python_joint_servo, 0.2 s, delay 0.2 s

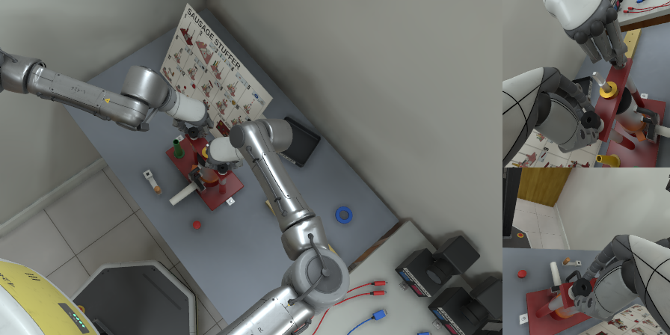R joints 69 30 -75 83 110 -65 -73, 583 13 263, 1 0 -100, -62 78 0, 11, tips 16 32 133, 17 71 135, 7 48 68, -11 47 60. L joints 46 53 -66 112 53 -47 18, 605 144 263, -1 1 -100, -61 79 2, 21, tips 16 -32 134, 25 -70 135, 7 -68 134, -11 -46 60. Torso joints 911. Base. Camera 321 -219 1340, 27 15 -95, 65 -76 7
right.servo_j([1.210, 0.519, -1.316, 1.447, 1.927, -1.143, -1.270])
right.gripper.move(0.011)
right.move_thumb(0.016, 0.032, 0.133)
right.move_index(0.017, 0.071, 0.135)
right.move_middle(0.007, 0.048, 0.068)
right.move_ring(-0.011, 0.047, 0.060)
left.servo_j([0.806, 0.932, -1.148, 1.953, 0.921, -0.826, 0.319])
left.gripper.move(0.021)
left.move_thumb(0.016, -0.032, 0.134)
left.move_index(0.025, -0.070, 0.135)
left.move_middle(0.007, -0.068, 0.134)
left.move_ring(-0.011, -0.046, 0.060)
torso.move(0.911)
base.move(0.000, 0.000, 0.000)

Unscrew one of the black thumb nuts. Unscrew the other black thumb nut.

right.servo_j([1.296, 0.271, -1.328, 1.109, 1.933, -1.671, -2.014])
right.gripper.move(0.000)
right.move_thumb(0.016, 0.047, 0.128)
right.move_index(0.019, 0.050, 0.128)
right.move_ring(-0.011, 0.046, 0.060)
left.servo_j([0.615, 0.698, -1.003, 2.006, 0.293, -1.393, 1.173])
left.gripper.move(0.006)
left.move_thumb(0.017, -0.052, 0.128)
left.move_index(0.024, -0.060, 0.132)
left.move_middle(0.006, -0.061, 0.131)
